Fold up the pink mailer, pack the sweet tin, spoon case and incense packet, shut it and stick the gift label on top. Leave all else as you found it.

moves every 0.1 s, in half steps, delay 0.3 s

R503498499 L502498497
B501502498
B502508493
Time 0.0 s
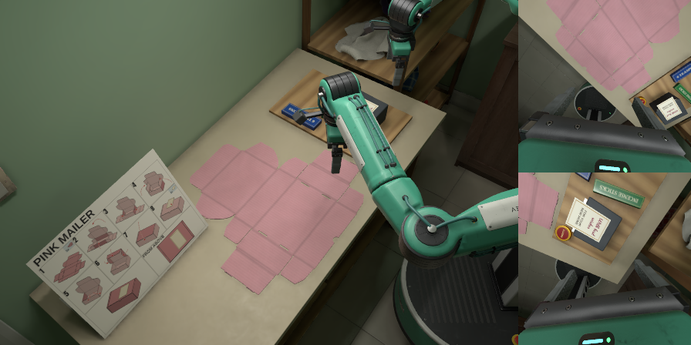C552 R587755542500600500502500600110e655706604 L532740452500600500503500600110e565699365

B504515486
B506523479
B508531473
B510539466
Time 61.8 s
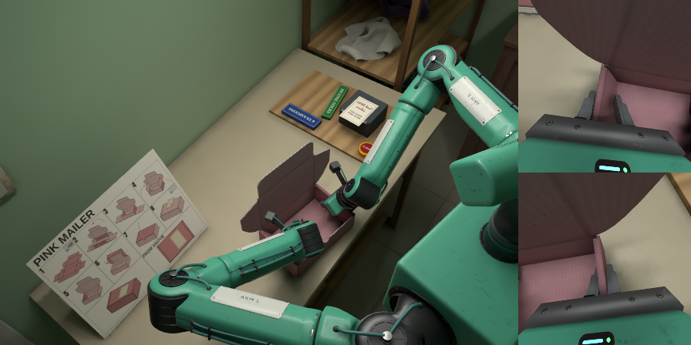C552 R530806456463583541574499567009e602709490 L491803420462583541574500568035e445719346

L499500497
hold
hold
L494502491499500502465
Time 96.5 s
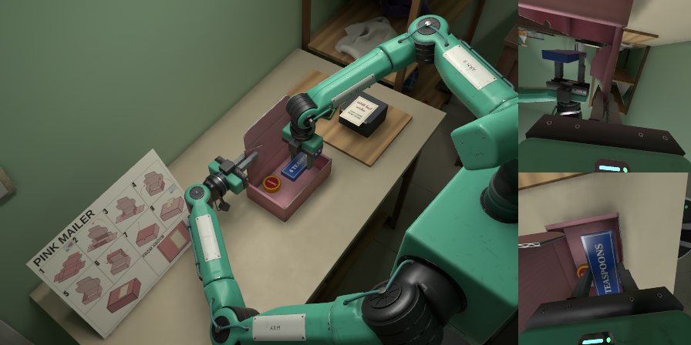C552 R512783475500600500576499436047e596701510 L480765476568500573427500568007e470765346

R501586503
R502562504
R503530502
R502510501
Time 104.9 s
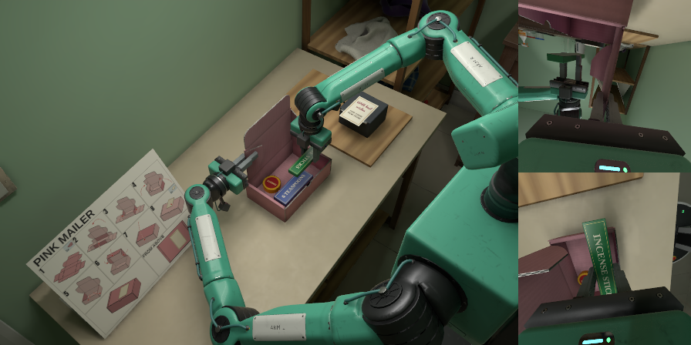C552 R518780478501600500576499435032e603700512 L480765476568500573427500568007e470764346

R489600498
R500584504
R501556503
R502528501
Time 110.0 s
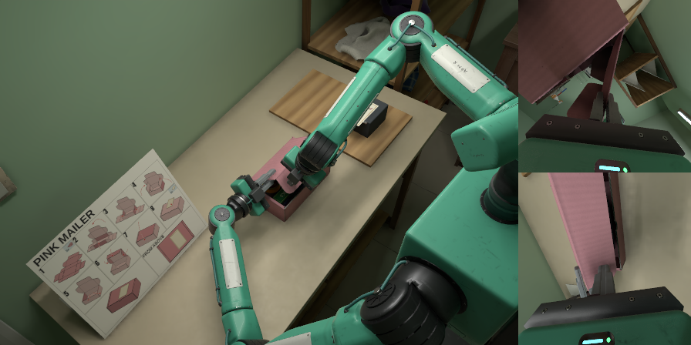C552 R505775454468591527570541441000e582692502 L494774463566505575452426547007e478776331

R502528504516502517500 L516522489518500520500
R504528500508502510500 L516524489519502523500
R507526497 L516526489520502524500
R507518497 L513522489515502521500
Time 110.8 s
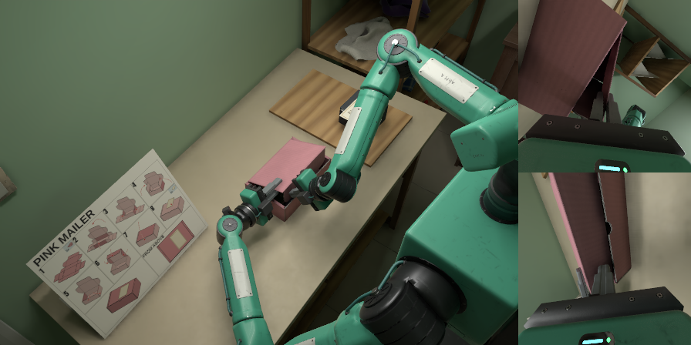C552 R506787453450575543557566451000e576702499 L497782461565505576474407528007e485782328

R530480512500500500500 L508508495503502507500
R563468524498500496500e554468535 L508512495506502509500
R576474551494500494500e581464547
R572490574494500491500e596470550
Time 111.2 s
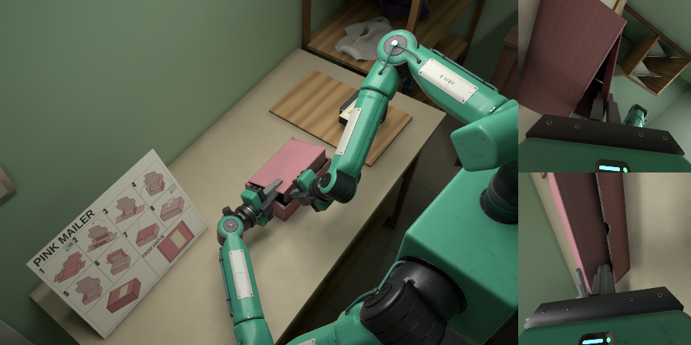C552 R506787453450576542558565451000e576702499 L498782460565505576475407527007e485782328

R567498586494502491500e606474549 L503502499499502502500
R566498587494502491500e610476542
R565498585495500492500e610476535
R562504583495500492500e608488526
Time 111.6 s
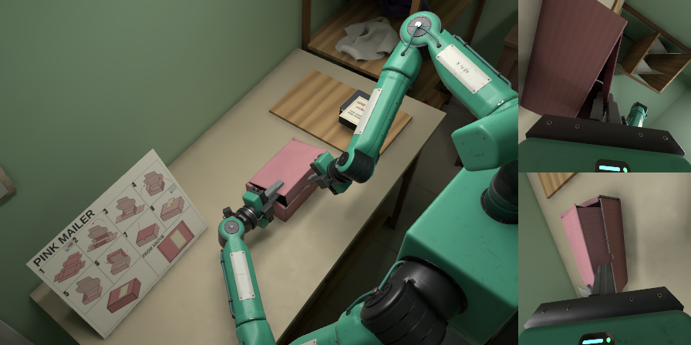C552 R521784464454580539561560448000e591696507 L498783460565505576479405524007e486783328

R541526574494500491500e586518520
R515546563492500490500e557542514
R497546543e516536505
R489538522498502496500e490520501 L501498498498502499510
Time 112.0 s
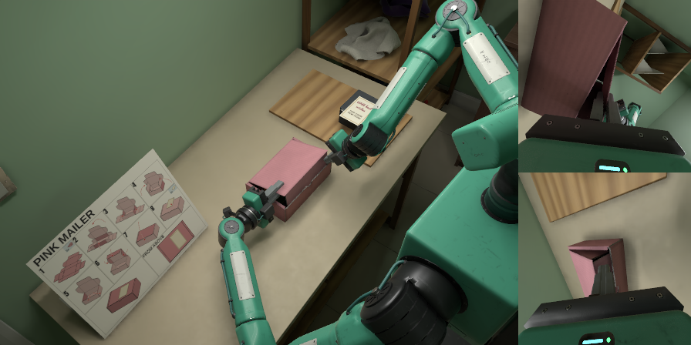C552 R534785482459584536564555446000e614692515 L498784460565505576480405524007e486783328

R490520508 L502498497499502497507
L500502493498502499500
R498512499 L486502477492504505500
L468502460485506512500
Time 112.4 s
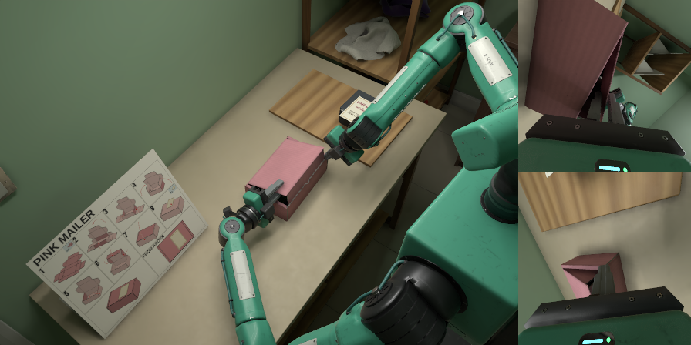C552 R534792489462587533566550444000e621698516 L499784460565506576480405525016e486783328

L459504452483508520500
R500512500499500497500 L461508453486508522500e454456472
L464504455492506516500
L466500456
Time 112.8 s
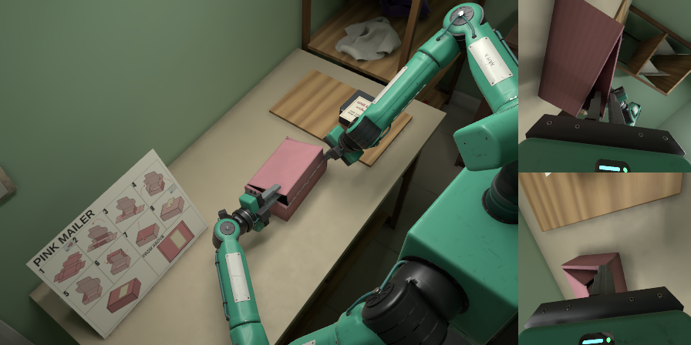C552 R534792489462586533565550444000e620698516 L496784456566512574484406530014e482780325

L479498473
L492498490
hold
hold
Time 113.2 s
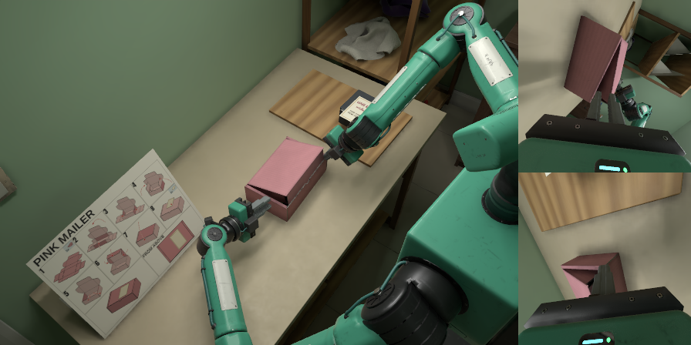C552 R534792489462587533566550444000e621698516 L487785445567524570496407536014e476773318

hold
L500500500
hold
L498500499
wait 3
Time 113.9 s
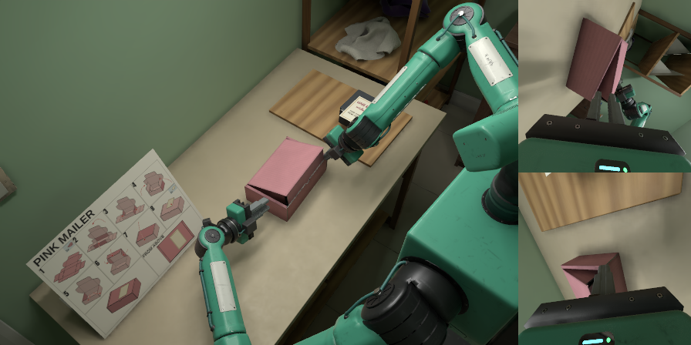C552 R534792489462587533566550444000e621698516 L487785445567524570496407536014e476773317

R502484527496498495500 L491488485
R503454549494494491500 L481476470497500501486
R496422545494494491500 L484468472491500511500
R486414515494494491500e505434491 L494466482482502522500
R465430484495494490500 L496466488476504528500
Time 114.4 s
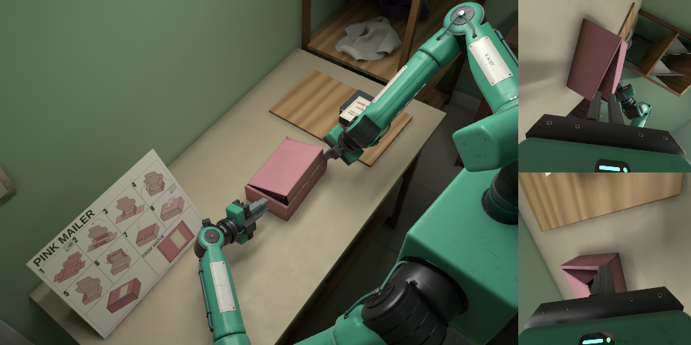C552 R534791491463587531567548444000e622697516 L486785444567524570496407536014e475773316

R446458455495492490500 L492470490476502528500
R436484435492492490500 L487474490476502528500
R435498430492494490500e408492479 L486476492476502528500
R445524436494494491500 L484480492478502529500
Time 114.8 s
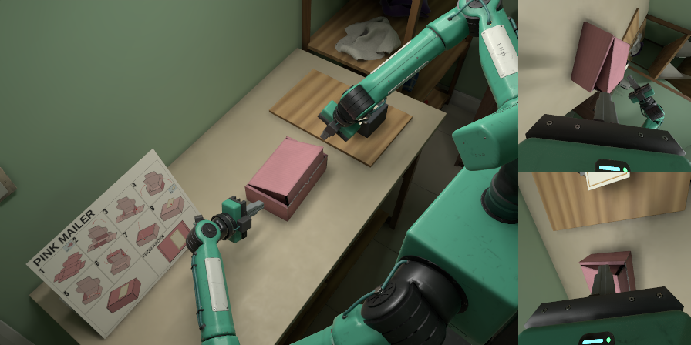C552 R530776496467591526572541445000e624684515 L483778440564540566508412547000e468763313

R456544450494494491500 L481486493478502529500
R481550470492496490500 L477492495476502528500
R502542485491498488500 L473494498475502529500
R510536495493500489500 L473496498475502529500
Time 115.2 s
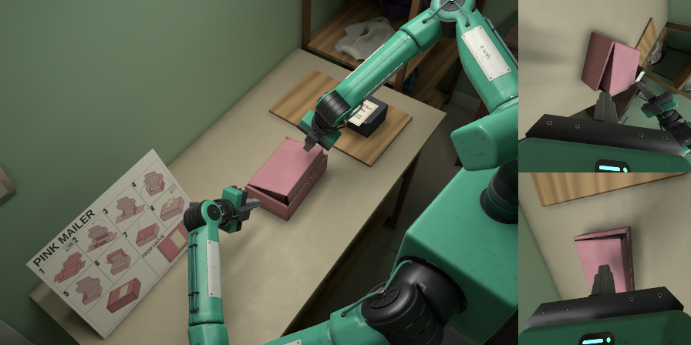C552 R517776483473594519578533447000e605683511 L480774438554563556525424560000e461753316

R509532496492500490500 L473496498476502528500
R507530497494500491500 L472498497476502528500e483464543
R507526497494500491500 L469498497476504528500
R505524499495500492500 L469498497475502529500
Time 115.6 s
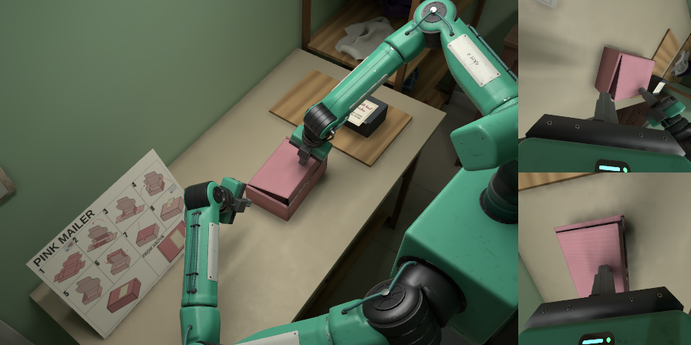C552 R514785479481597513581523446000e598689509 L474773438539581543540443572000e456745322

R503520499497500493500 L473498498477502526500
R503512499498500496500 L484496500487502518500
R503496499498500499530 L496498500
R507462507e511478502 L501500498499500502500
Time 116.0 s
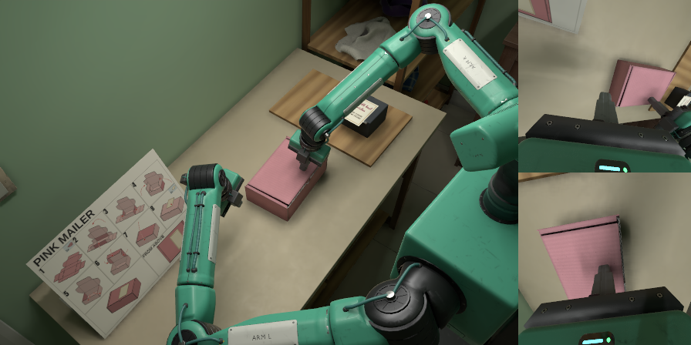C552 R515791478487599509582515445000e596693509 L467773437522594527551465579000e453738330

R511424516e526454504
R514402520
R515408518
R510442511
